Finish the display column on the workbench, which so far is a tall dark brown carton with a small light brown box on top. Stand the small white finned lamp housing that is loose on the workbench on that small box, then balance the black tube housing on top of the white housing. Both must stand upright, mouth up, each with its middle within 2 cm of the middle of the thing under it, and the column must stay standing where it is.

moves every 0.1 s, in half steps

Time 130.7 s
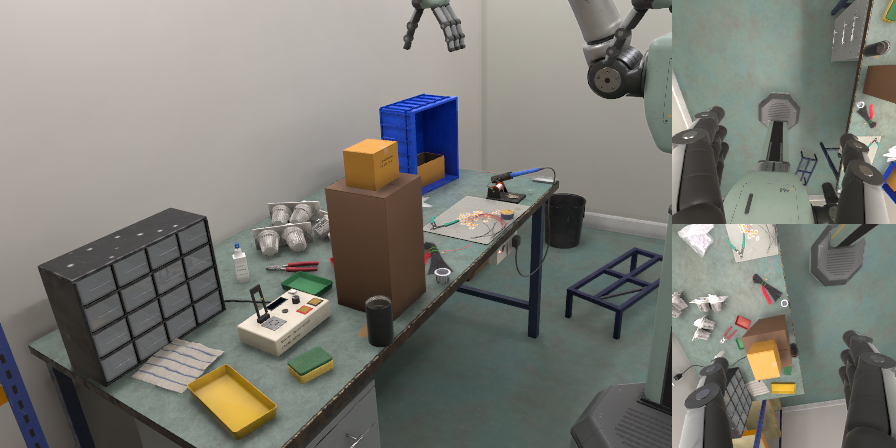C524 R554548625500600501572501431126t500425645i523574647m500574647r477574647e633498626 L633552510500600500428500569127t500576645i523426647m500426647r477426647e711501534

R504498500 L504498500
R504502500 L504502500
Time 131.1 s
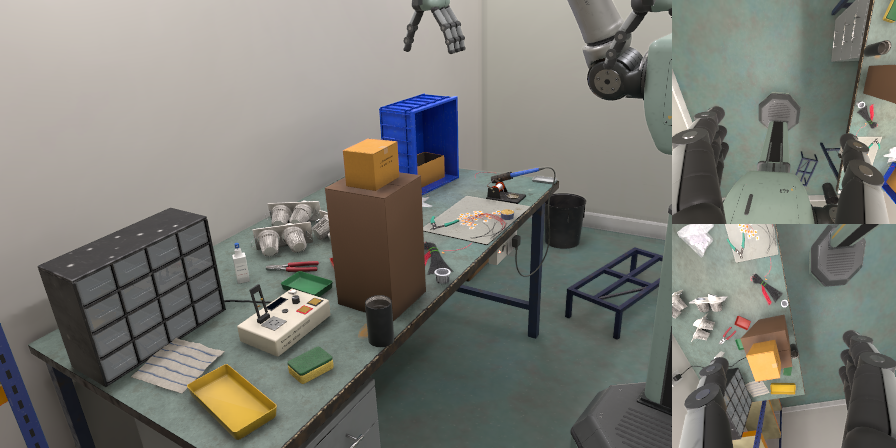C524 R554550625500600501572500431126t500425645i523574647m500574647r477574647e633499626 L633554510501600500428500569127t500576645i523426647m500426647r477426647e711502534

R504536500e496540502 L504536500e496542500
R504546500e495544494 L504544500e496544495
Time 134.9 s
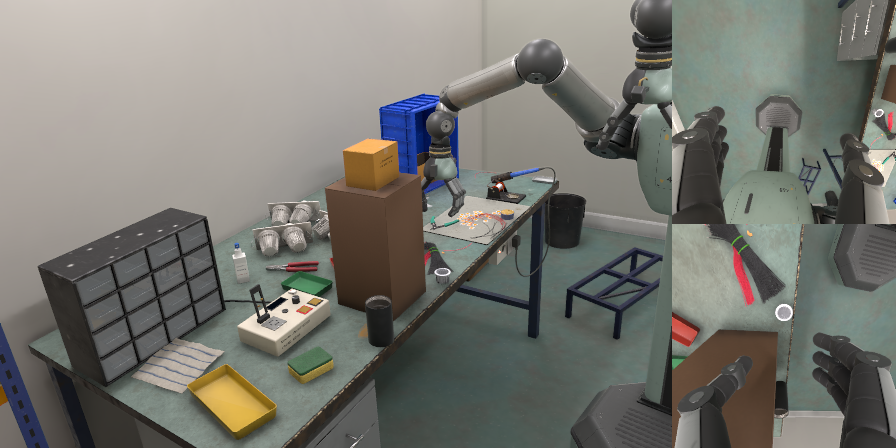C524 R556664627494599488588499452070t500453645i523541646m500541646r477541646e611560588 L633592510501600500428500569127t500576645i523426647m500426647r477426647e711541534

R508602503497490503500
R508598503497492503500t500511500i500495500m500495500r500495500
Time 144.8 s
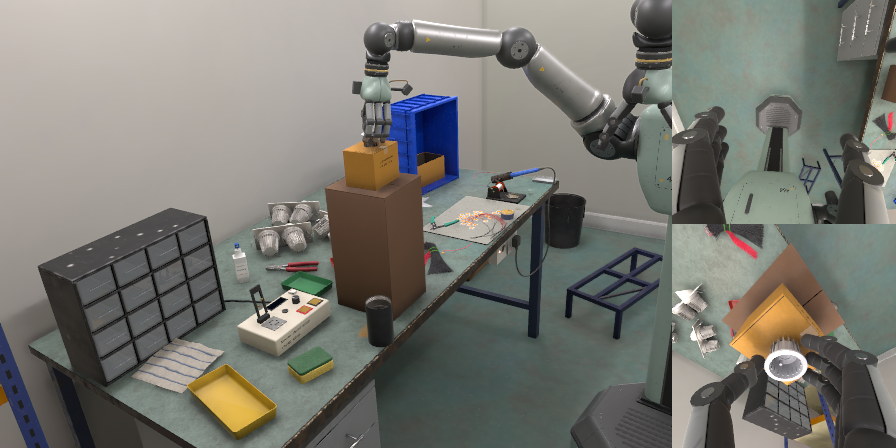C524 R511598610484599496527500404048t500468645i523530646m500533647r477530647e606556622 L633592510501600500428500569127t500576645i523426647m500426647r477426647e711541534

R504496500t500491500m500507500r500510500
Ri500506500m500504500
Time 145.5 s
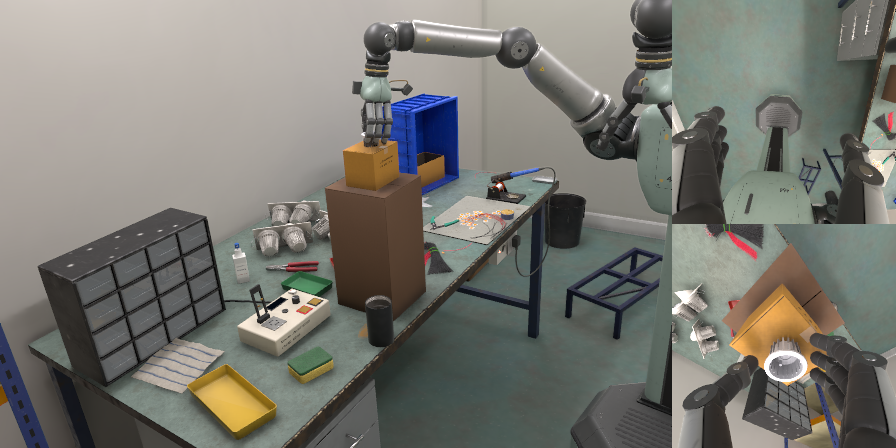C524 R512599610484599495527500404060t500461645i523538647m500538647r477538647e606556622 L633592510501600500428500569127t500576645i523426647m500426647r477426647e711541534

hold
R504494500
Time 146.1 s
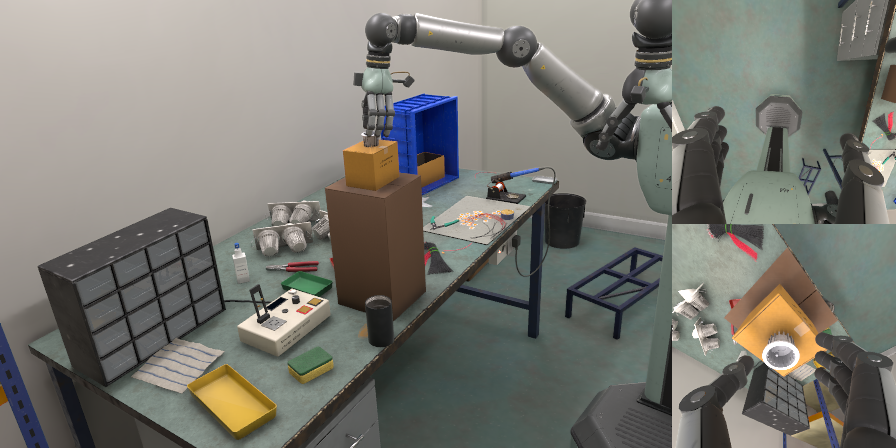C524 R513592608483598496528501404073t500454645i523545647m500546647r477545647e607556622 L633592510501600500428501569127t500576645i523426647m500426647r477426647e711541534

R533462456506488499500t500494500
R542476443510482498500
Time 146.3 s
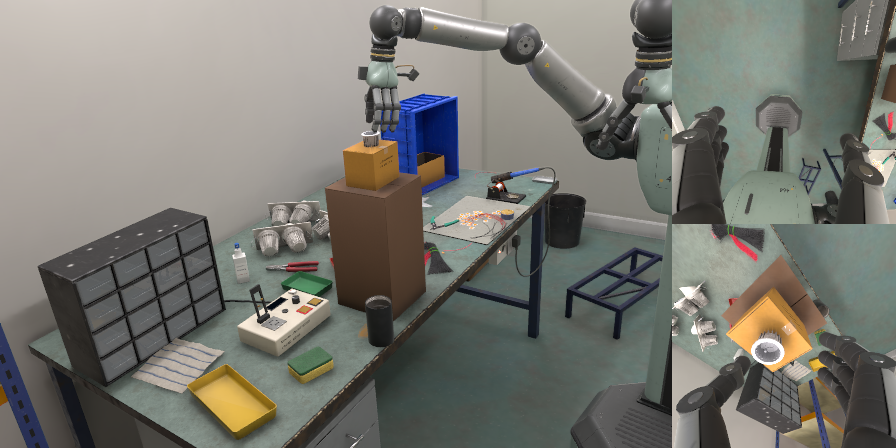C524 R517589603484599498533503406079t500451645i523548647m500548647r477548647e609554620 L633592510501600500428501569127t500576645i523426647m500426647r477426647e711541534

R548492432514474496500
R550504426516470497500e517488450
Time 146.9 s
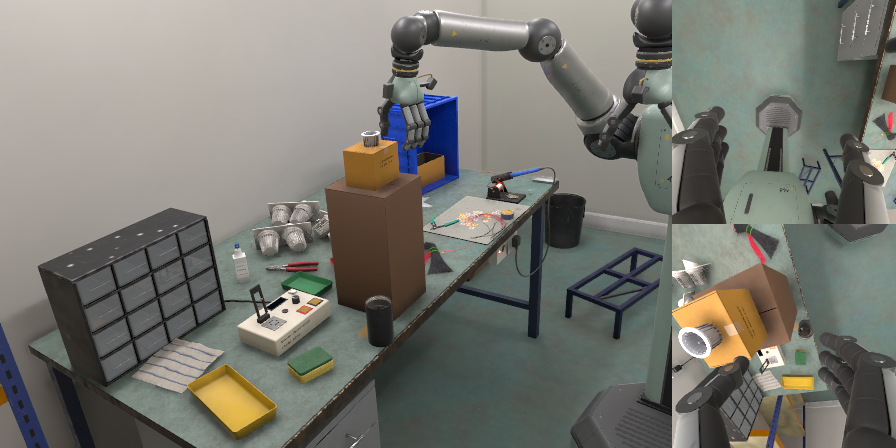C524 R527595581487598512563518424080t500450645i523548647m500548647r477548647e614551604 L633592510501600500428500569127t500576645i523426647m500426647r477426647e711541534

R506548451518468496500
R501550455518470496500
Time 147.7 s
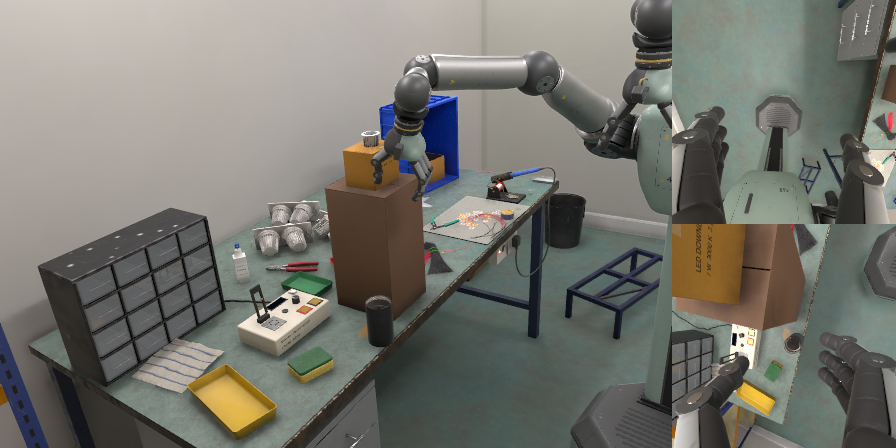C524 R523620565484594530591525468080t500450645i523548647m500548647r477548647e607566585 L633592510501600500428500569127t500576645i523426647m500426647r477426647e711541534

R490560474515468495500
R490562474515470495500
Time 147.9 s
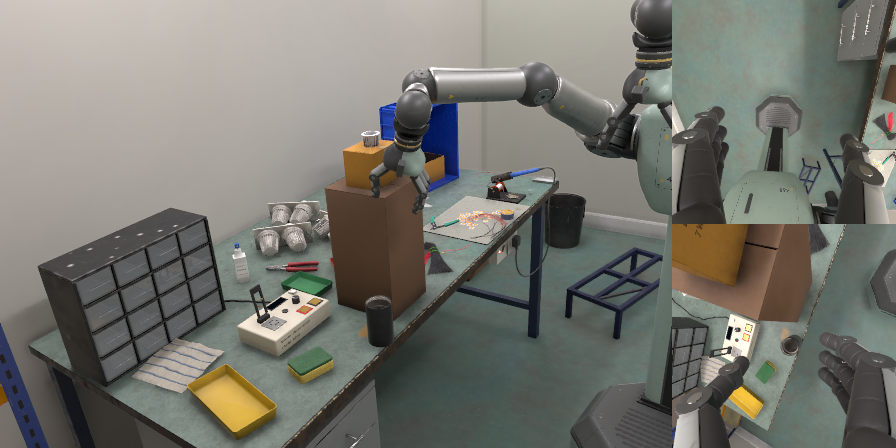C524 R521626562483593534595525481080t500450645i523548647m500548647r477548647e605571581 L633592510501600500428500569127t500576645i523426647m500426647r477426647e711541534

R490566474515470495500
R489568476515468493500
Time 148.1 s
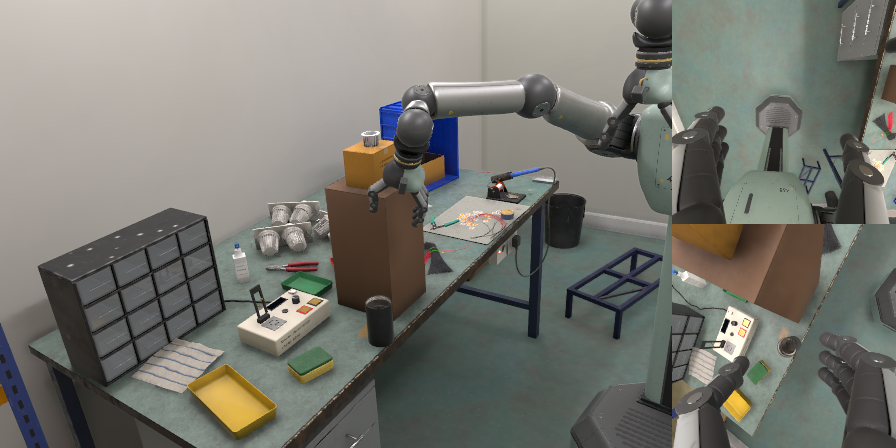C524 R520634559481591537597523493080t500450645i523548647m500548647r477548647e604577578 L633592510501600500428500569127t500576645i523426647m500426647r477426647e711541534

R488572479516468492500e473572484
R486578480515468493500e471578489
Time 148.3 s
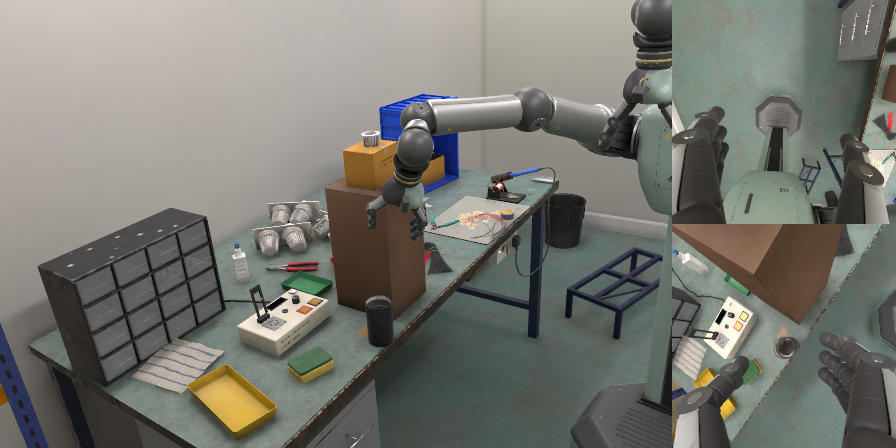C524 R518642556479589540598520506080t500450645i523548647m500548647r477548647e601584576 L633592510501600500428500569127t500576645i523426647m500426647r477426647e711541534

R484586481515468493500
R483590483513468494500
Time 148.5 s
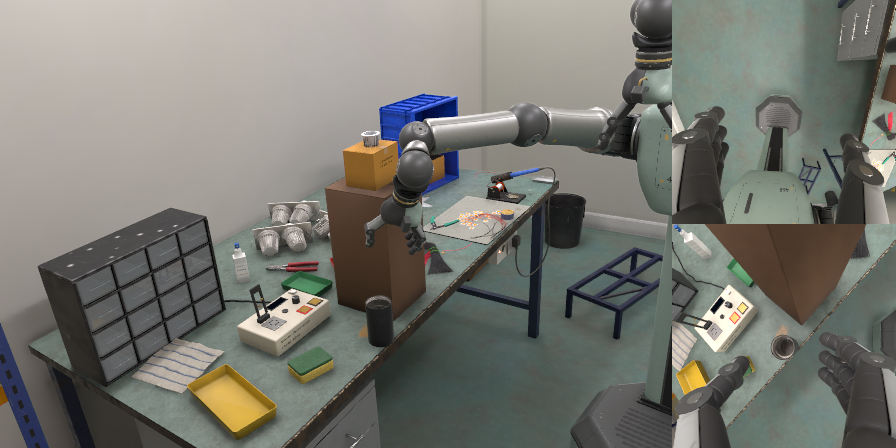C524 R515652554476588542597517519080t500450645i523548647m500548647r477548647e598592574 L633592510501600500428500569127t500576645i523426647m500426647r477426647e711541534

R484592485511472495500
R487586491509478496500
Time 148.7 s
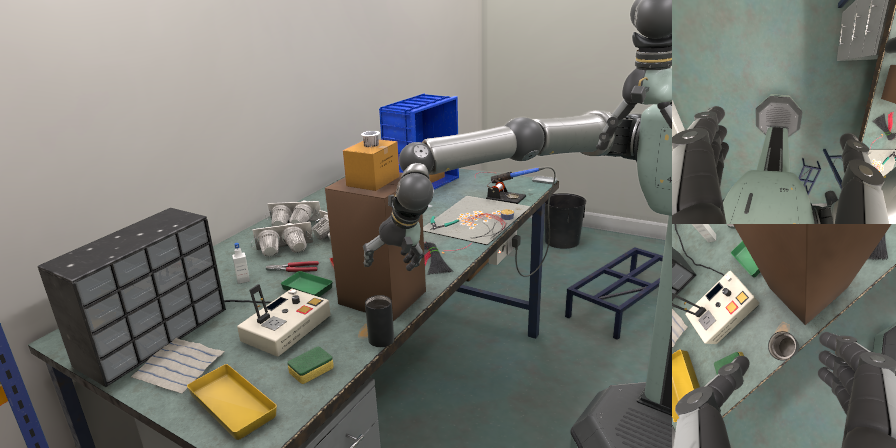C524 R513662553474586543595514529080t500450645i523548647m500548647r477548647e597600573 L633592510501600500428500569127t500576645i523426647m500426647r477426647e711541534

R490572498505486497500e495550494
R493558503e497538499
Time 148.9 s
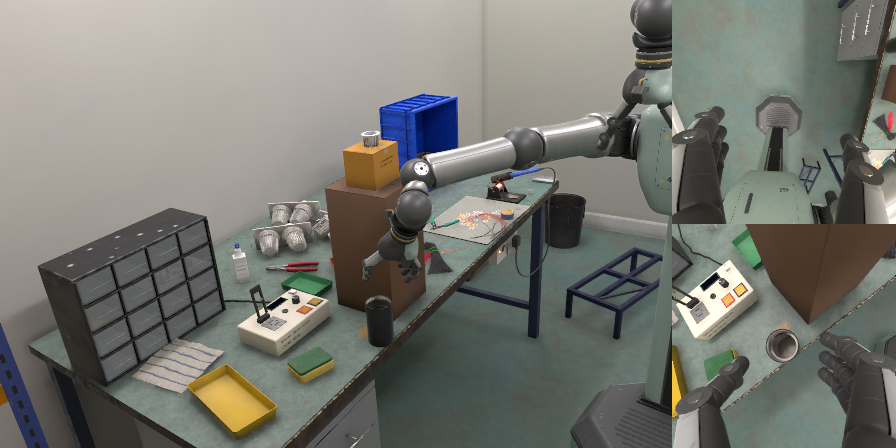C524 R512670552473586544593512533080t500450645i523548647m500548647r477548647e596606573 L633592510501600500428500569127t500576645i523426647m500426647r477426647e711541534

R497540503501498502500e495532503
R500526504
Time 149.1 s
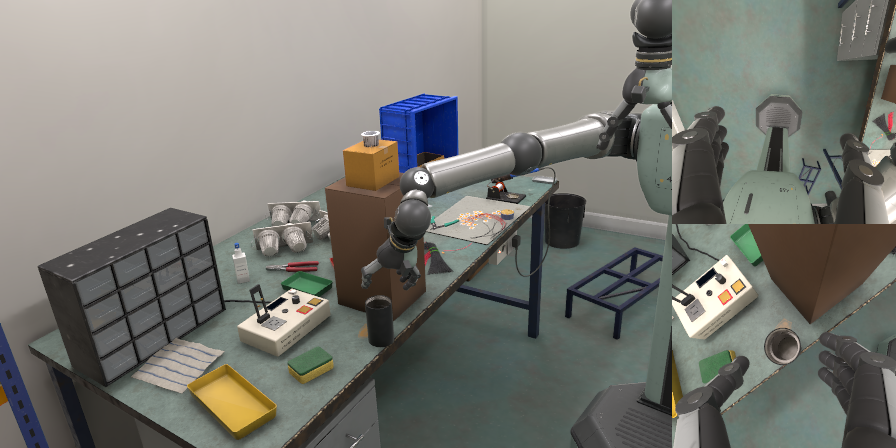C524 R511674553473586544593512534080t500450645i523548647m500548647r477548647e596609573 L633592510501600500428501569127t500576645i523426647m500426647r477426647e711541534

hold
R503500503
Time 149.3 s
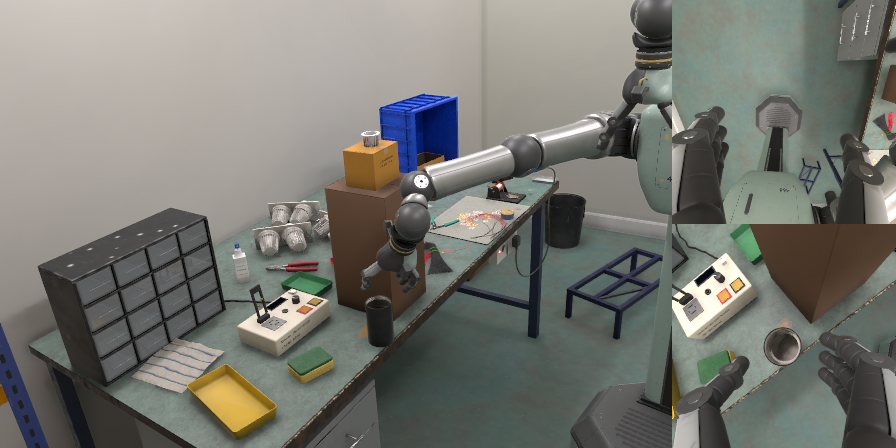C524 R511676553473586544593512534080t500450645i523548647m500548647r477548647e595610573 L633592510501600500428500569127t500576645i523426647m500426647r477426647e711540534

hold
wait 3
R506496504
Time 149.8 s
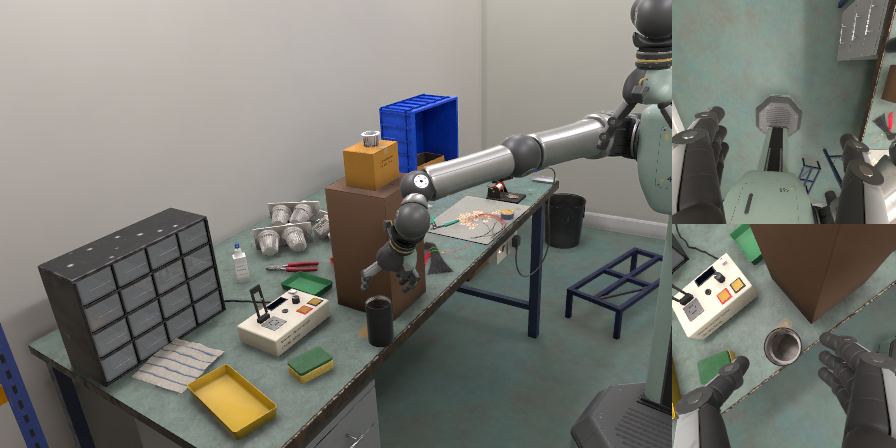C524 R510676553473586544593512534080t500450645i523548647m500548647r477548647e595610573 L633592510501600500428500569127t500576645i523426647m500426647r477426647e711540534

hold
R508496503
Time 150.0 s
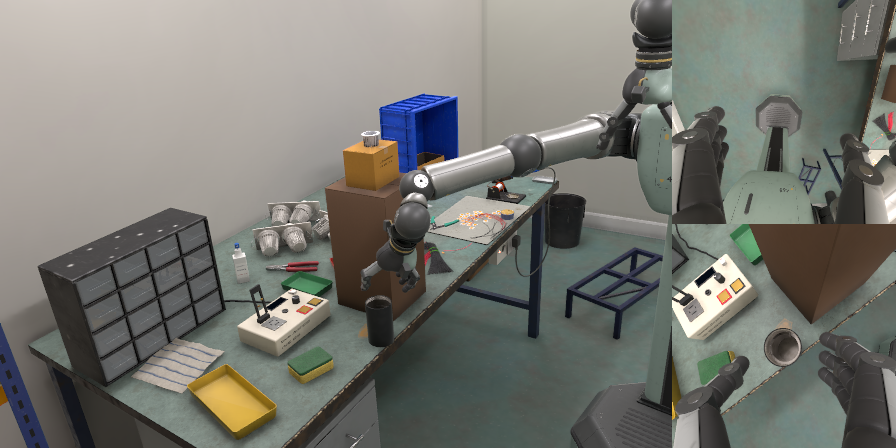C524 R511675553473586544593512534080t500450645i523548647m500548647r477548647e595610573 L633592510501600500428500569127t500576645i523426647m500426647r477426647e711540534

hold
hold
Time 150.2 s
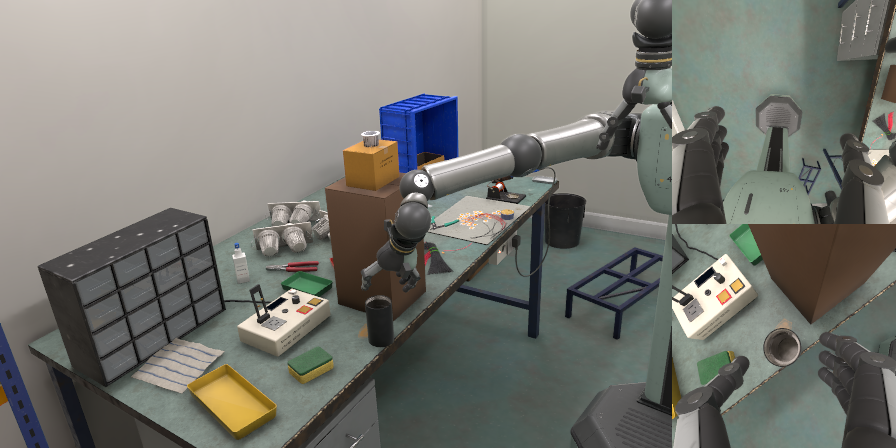C524 R511675553473586544593512534080t500450645i523548647m500548647r477548647e595610573 L633592510501600500428500569127t500576645i523426647m500426647r477426647e711540534

hold
R501508502
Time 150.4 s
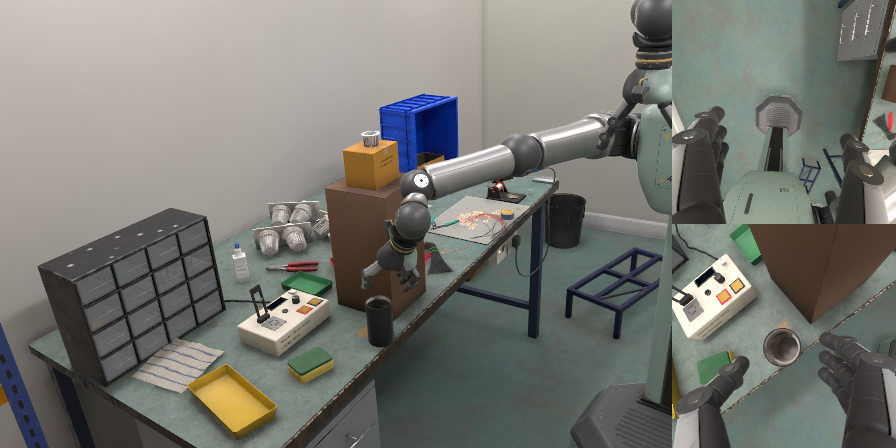C524 R511676553473586544593513534080t500450645i523548647m500548647r477548647e595610573 L633592510501600500428500569127t500576645i523426647m500426647r477426647e711540534

R495522503
R493542508e499530503
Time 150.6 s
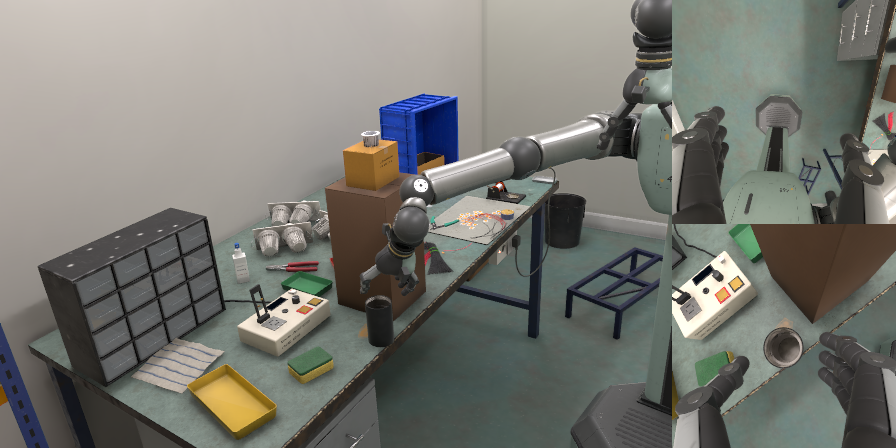C524 R509679553473586544593512534080t500450645i523548647m500548647r477548647e595612574 L633592510501600500428500569127t500576645i523426647m500426647r477426647e711540534

R490556511e498536501
R492556512
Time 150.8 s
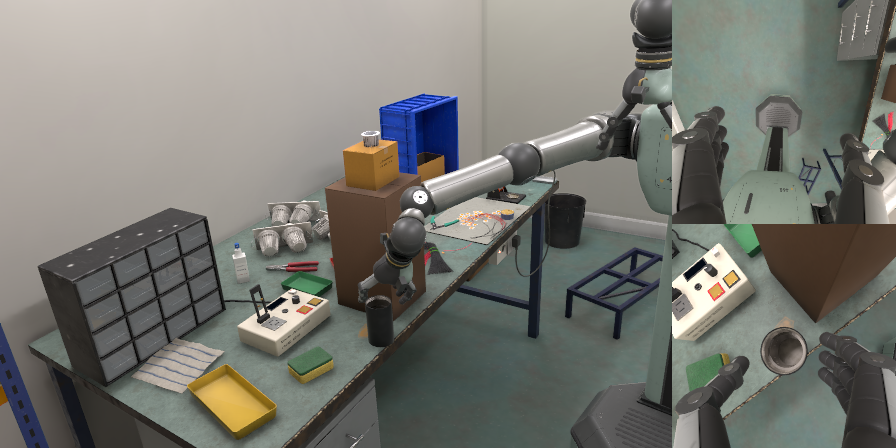C524 R508686554473586544593512534080t500450645i523548647m500548647r477548647e595615573 L633592510501600500428500569127t500576645i523426647m500426647r477426647e711541534

R497548512
R501538511
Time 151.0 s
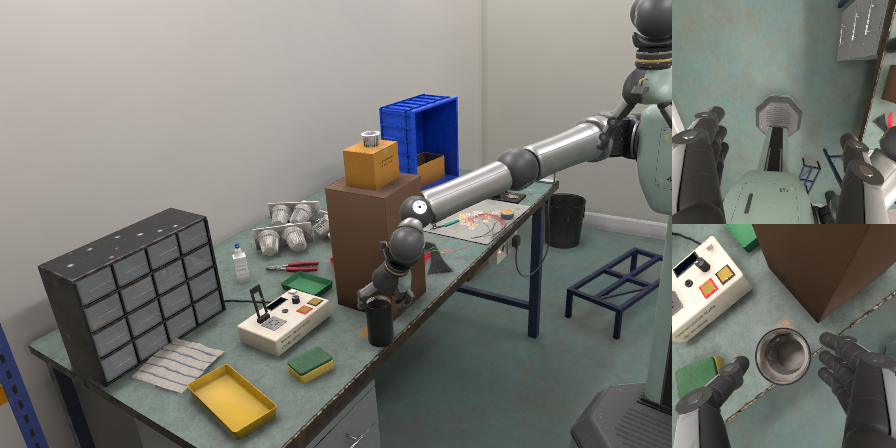C524 R507691556473586544593512534080t500450645i523548647m500548647r477548647e594619574 L633592510501600500428500569127t500576645i523426647m500426647r477426647e711541534

R500532509t500503500i500498500m500499500r500498500
R502526508t500507500i500495500m500496500r500495500
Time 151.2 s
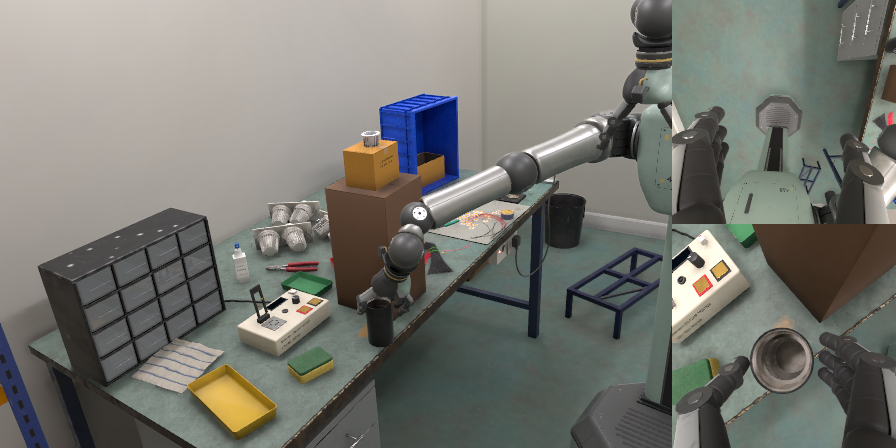C524 R507695556473586544593512534079t500451645i523548647m500548647r477547647e594621575 L633592510501600500428500569127t500576645i523426647m500426647r477426647e711541534

R502518508t500510500i500492500m500492500r500491500
R503508505t500511500i500489500m500490500r500489500
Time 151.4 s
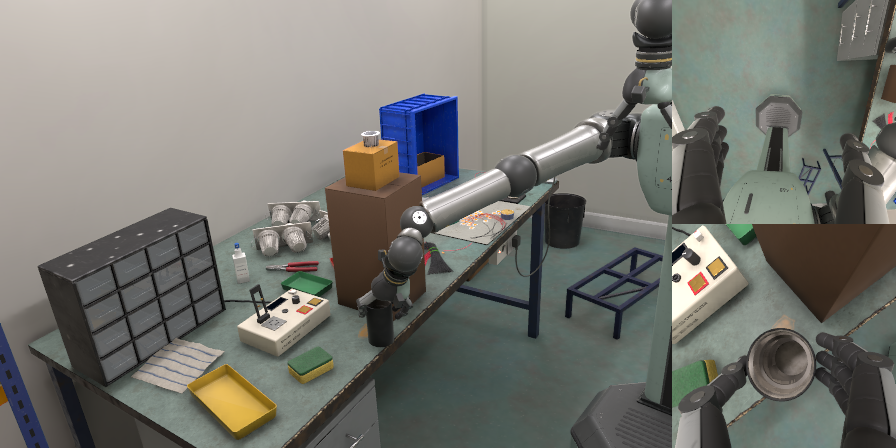C524 R506697557473586544593512534069t500456645i523543647m500543647r477542647e594623575 L633592510501600500428500569127t500576645i523426647m500426647r477426647e711541534

Ri500488500m500489500r500488500
Rt500508500i500488500m500488500r500488500
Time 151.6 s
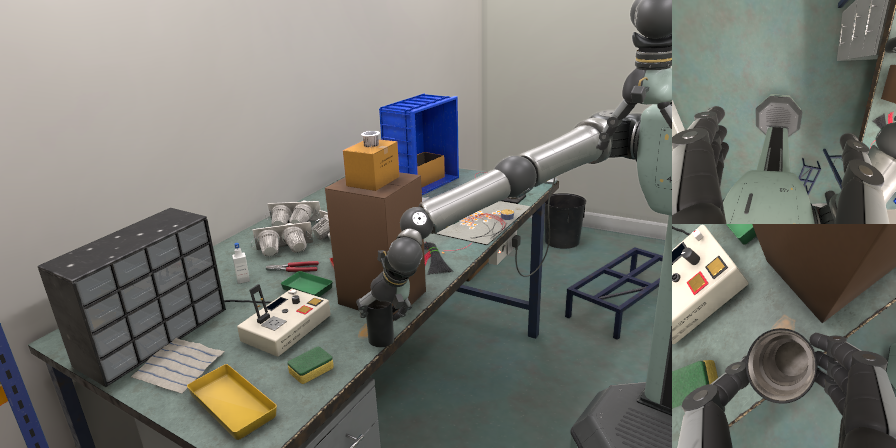C524 R506697557473586544593512534062t500459645i523536647m500540647r477537647e594624576 L633592510501600500428500569127t500576645i523426647m500426647r477426647e711541534

Rt500498500i500488500m500501500r500501500
Rt500506499i500500499m500499499r500499499
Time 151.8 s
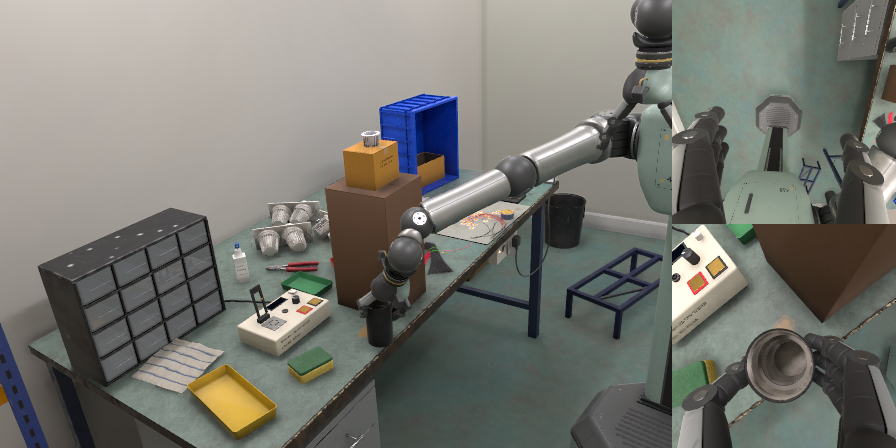C524 R506697557473586544593512534063t500458645i523531647m500539647r477536647e594624576 L633592510501600500428500569127t500576645i523426647m500426647r477426647e711541534

Rt500513498i500501499m500497499r500497499
Rt500519497i500499499m500493499r500492499
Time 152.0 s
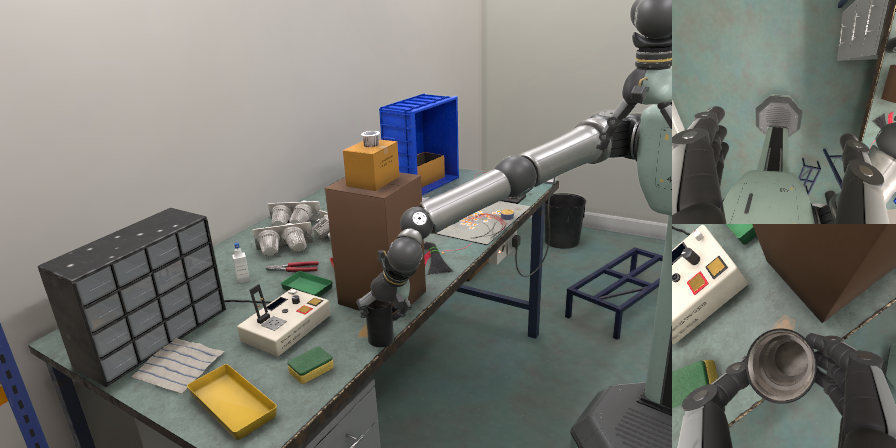C524 R506697557473586544593512534061t500461645i523533646m500540647r477537646e594624576 L633592510501600500428500569127t500576645i523426647m500426647r477426647e711541534

Rt500516497i500496499m500492499
R508494503t500516497i500493499m500489499r500489499
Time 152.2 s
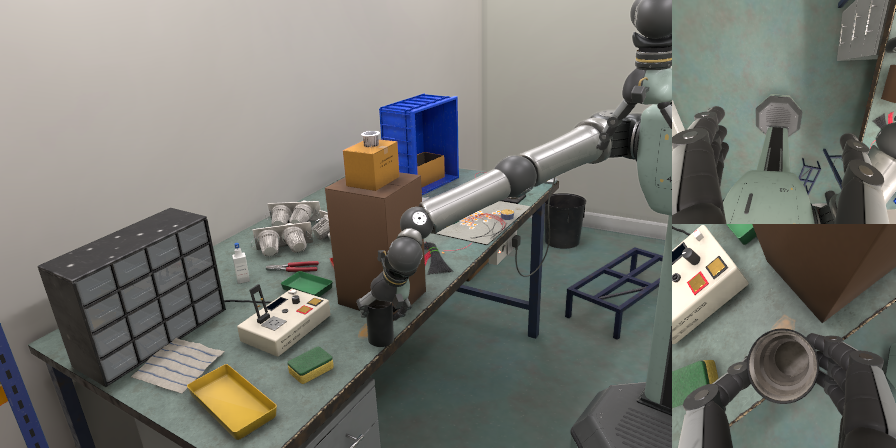C524 R506697557473586544593512534060t500462645i523533646m500540647r477537646e594624576 L633592510501600500428500569127t500576645i523426647m500426647r477426647e711541534

R507484501
R507470501500500500500i500493499
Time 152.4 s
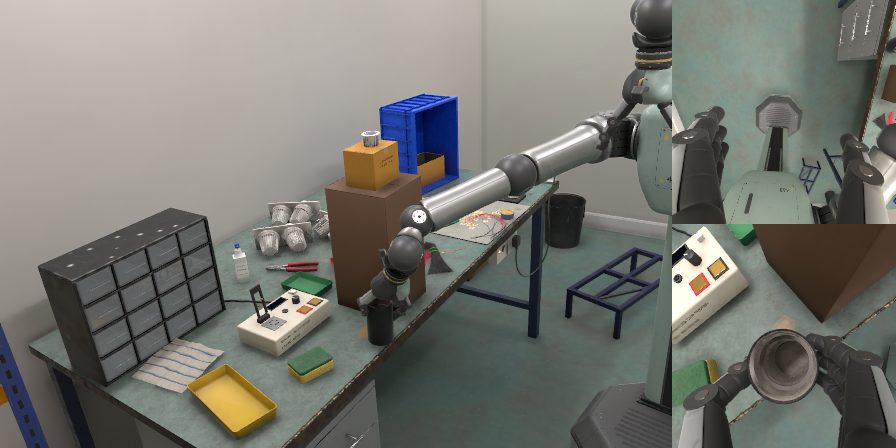C524 R506695557473586544593512534060t500462645i523532646m500540647r477536647e594623575 L633592510501600500428500569127t500576645i523426647m500426647r477426647e711541534

R509450500
R511432499
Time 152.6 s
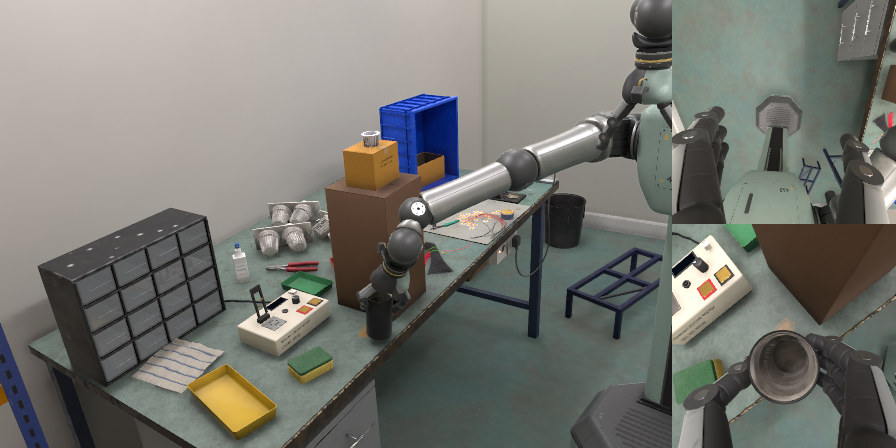C524 R506690557473586544593512534059t500462645i523532646m500539647r477535647e594619574 L633592510501600500428501569127t500576645i523426647m500426647r477426647e711541534

R513412499
R516402497
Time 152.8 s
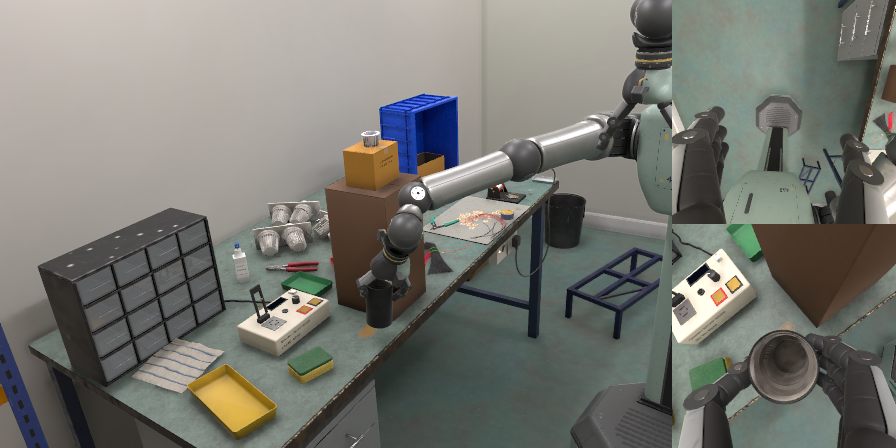C524 R507680556473586544593512534059t500462645i523532646m500539647r477535647e595613573 L633592510501600500428500569127t500576645i523426647m500426647r477426647e711541534

R517394494
R519392493
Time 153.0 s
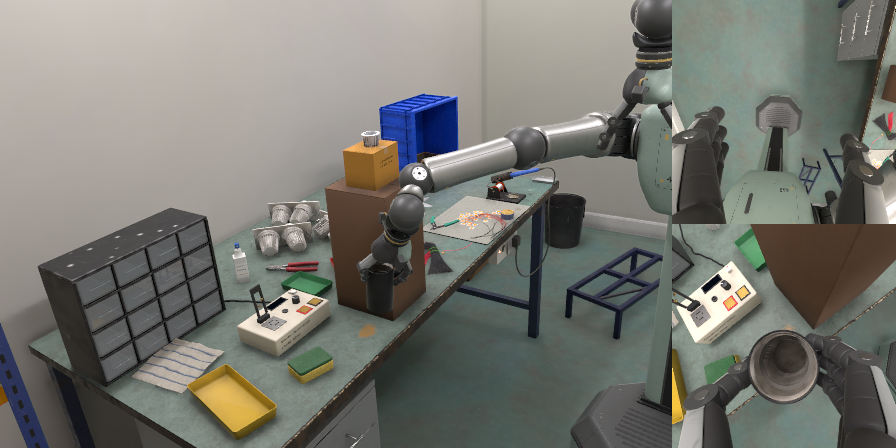C524 R508669555473586544593512534059t500462645i523532646m500539647r477535647e597605572 L633592510501600500428500569127t500576645i523426647m500426647r477426647e711541534

R519394493
R520394495
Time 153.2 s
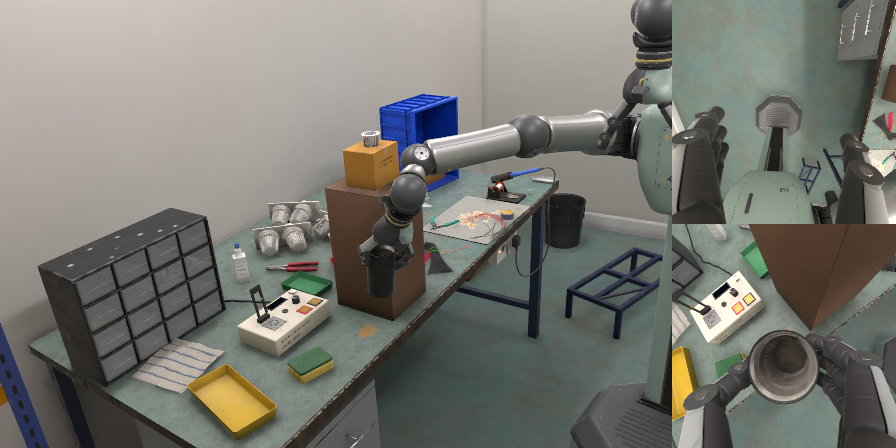C524 R510657554473586544593512534059t500462645i523532646m500539647r477535647e599598571 L633592510501600500428500569127t500576645i523426647m500426647r477426647e711541534

R522392494e506454513
R523392498
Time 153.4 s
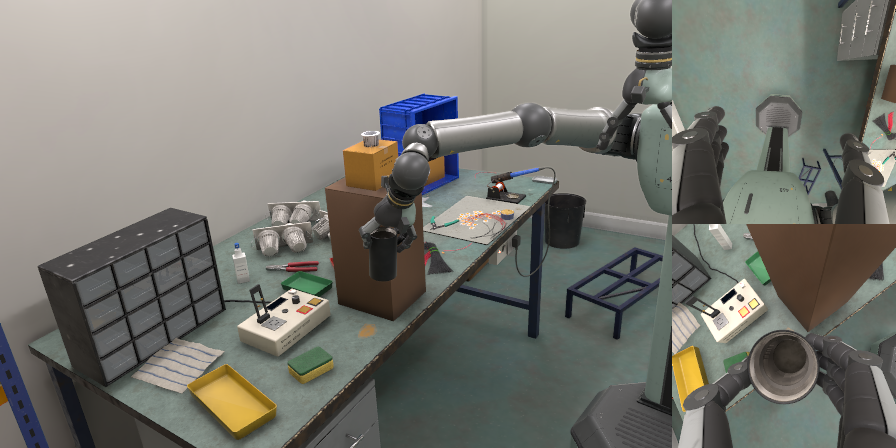C524 R512646554473586544593512534059t500462645i523532646m500539647r477535647e600592572 L633592510501600500428500569127t500576645i523426647m500426647r477426647e711541534

R521394503
R525392506
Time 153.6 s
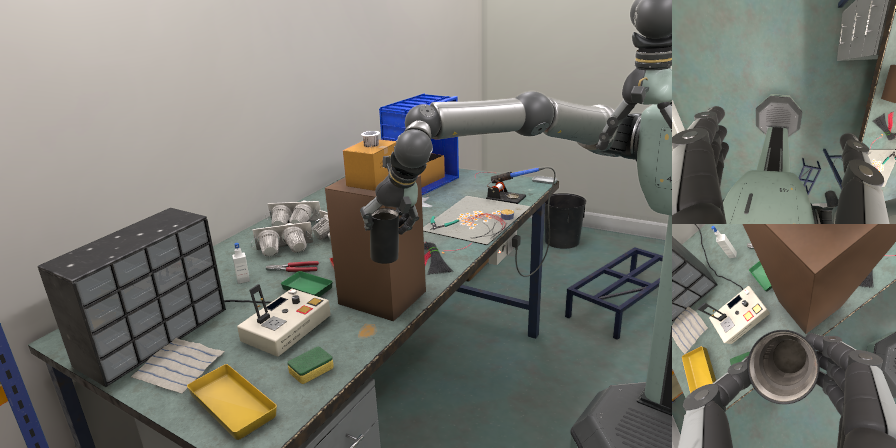C524 R514634554473586544593512534059t500462645i523532646m500539647r477535647e601586573 L633592510501600500428500569127t500576645i523426647m500426647r477426647e711541534

R527396510
R526394514500500500500
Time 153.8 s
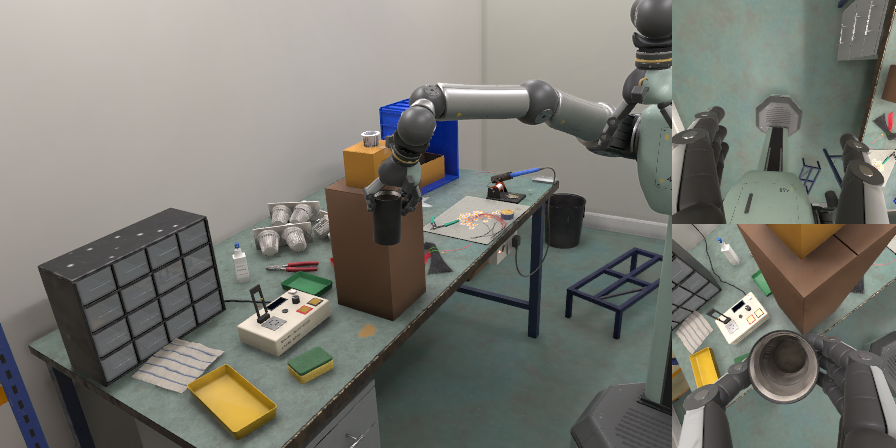C524 R516623555473586544593512534059t500462645i523532646m500539647r477535647e604580575 L633592510501600500428500569127t500576645i523426647m500426647r477426647e711541534

R527396521
R530398526e525450515
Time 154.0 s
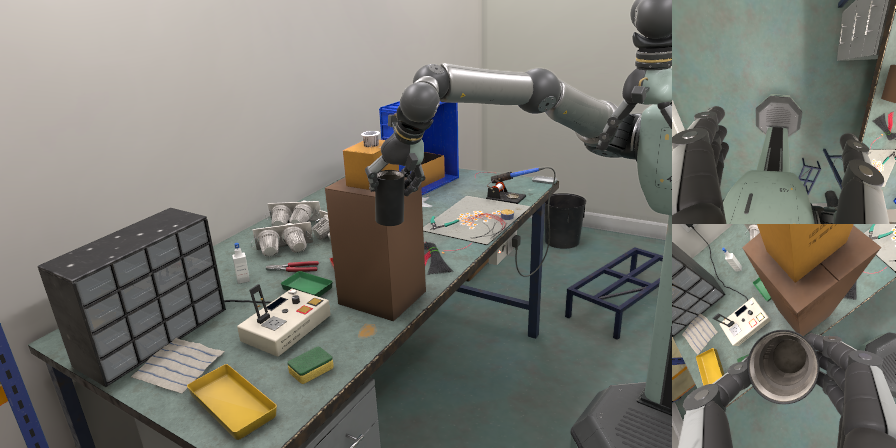C524 R519612558473586544593512534059t500462645i523532646m500539647r477535647e606574577 L633592510501600500428500569127t500576645i523426647m500426647r477426647e711541534

R530400530e532448512
R531400534e533452514
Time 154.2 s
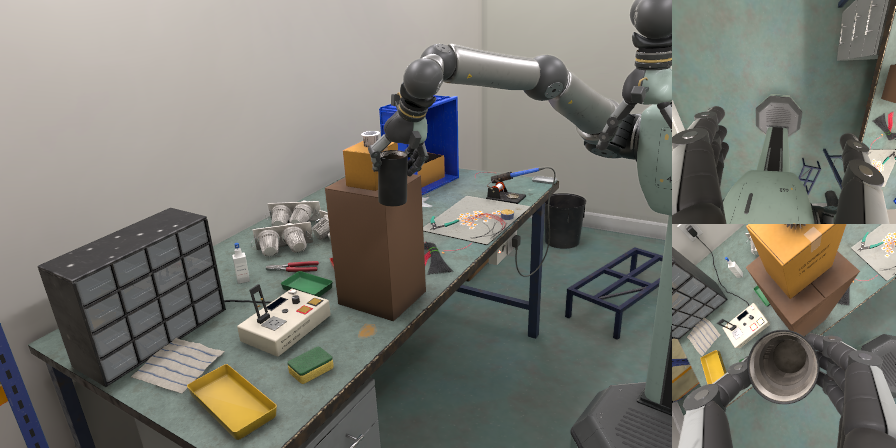C524 R521601561473586544593512534059t500462645i523532646m500539647r477535647e610568578 L633592510501600500428500569127t500576645i523426647m500426647r477426647e711541534

R528402542e523458520
R523408549e515466524
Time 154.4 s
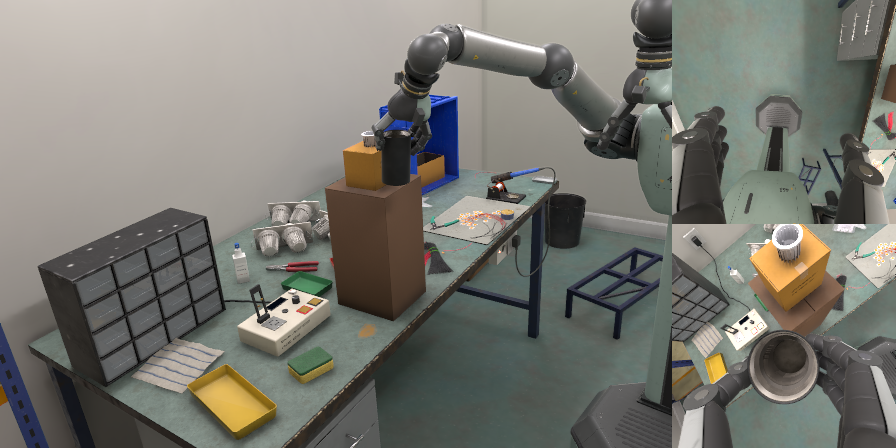C524 R524591566473586544593512534059t500462645i523532646m500539647r477535647e614562580 L633592510501600500428500569127t500576645i523426647m500426647r477426647e711541534

R513412558e510472526
R506418566e503480530
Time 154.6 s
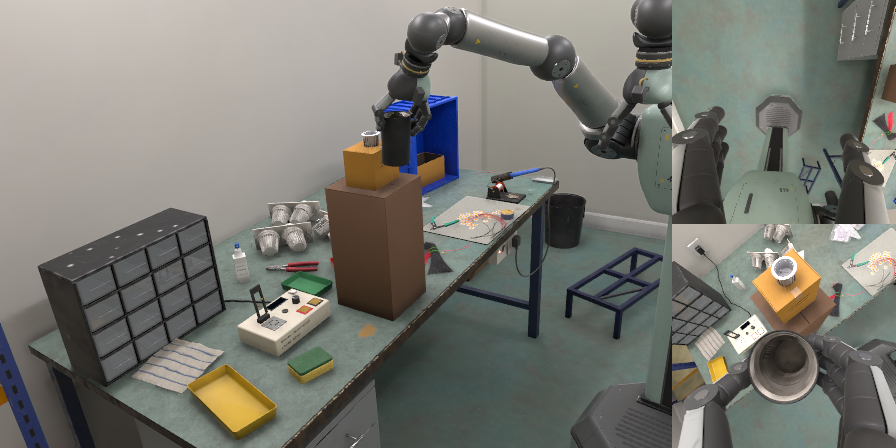C524 R525582572473586544593512534059t500462645i523532646m500539647r477535647e615558584 L633592510501600500428500569127t500576645i523426647m500426647r477426647e711541534

R496426577e494488534
R484438585e484496536
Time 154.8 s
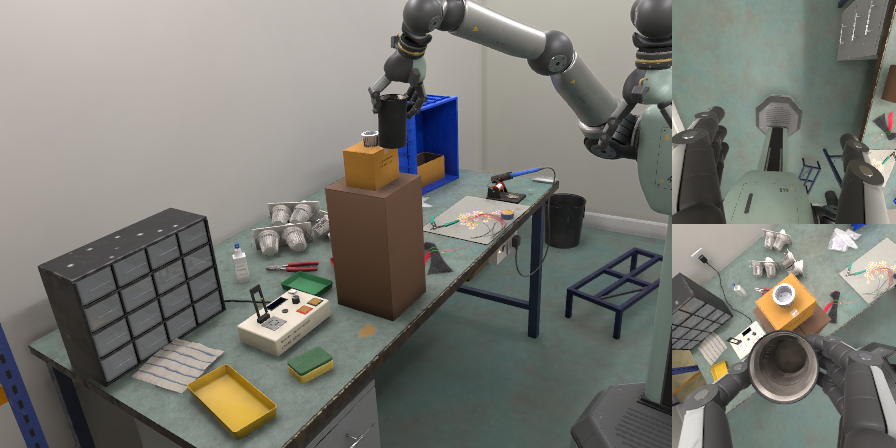C524 R524575579473586543593512534059t500462645i523532646m500539647r477535647e616556587 L633592510501600500428500569127t500576645i523426647m500426647r477426647e711541534

R475456589e469508538
R470468591e462516542
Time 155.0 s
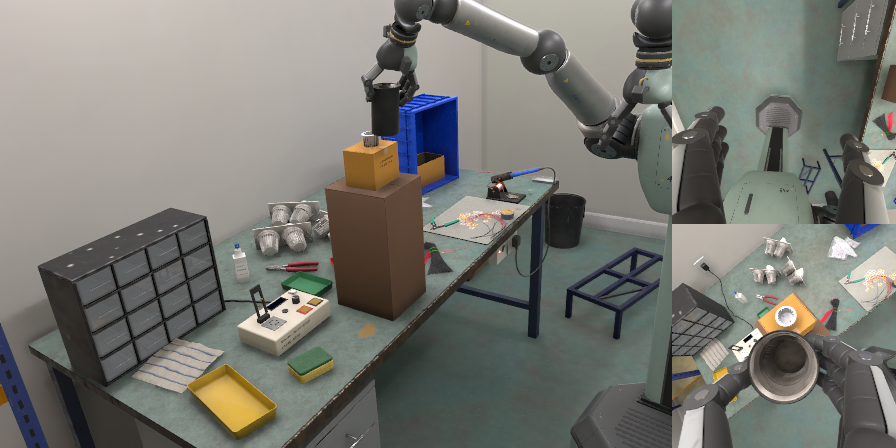C524 R520570591474586543593512534059t500462645i523532646m500539647r477535647e613556592 L633592510501600500428500569127t500576645i523426647m500426647r477426647e711541534

R467480586e461522540
R471488575e465524534
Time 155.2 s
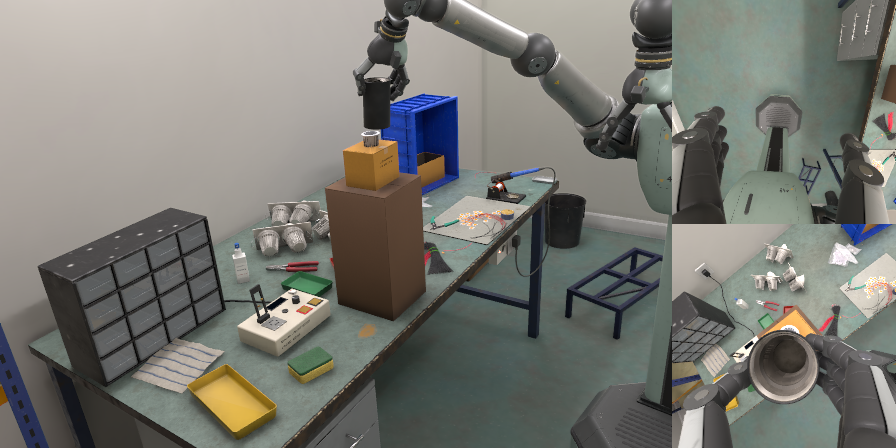C524 R516568600474586543593512534059t500462645i523532646m500539647r477535647e609558597 L633592510501600500428501569127t500576645i523426647m500426647r477426647e711541534

R478498561e475518523
R484506547e485512516
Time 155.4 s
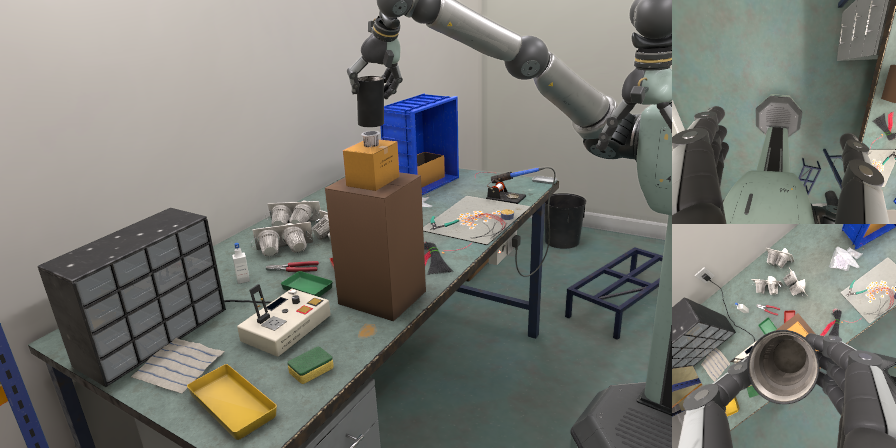C524 R513569606474586543593512534059t500462645i523532646m500539647r477535647e607559600 L633592510501600500428501569127t500576645i523426647m500426647r477426647e711541534

R493512528e496502506
R500516513e504498500
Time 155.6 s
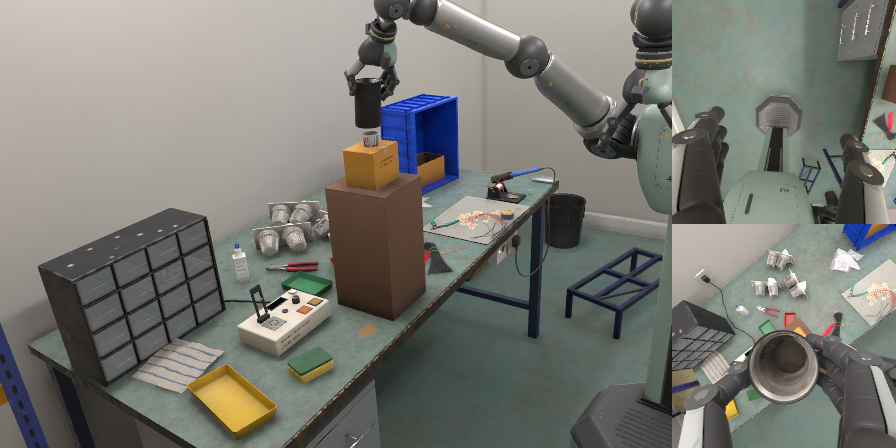C524 R512570609474586543593512534059t500462645i523532646m500539647r477535647e607559600 L633592510501600500428500569127t500576645i523426647m500426647r477426647e711541534

R504510505e503500497
Re497504499
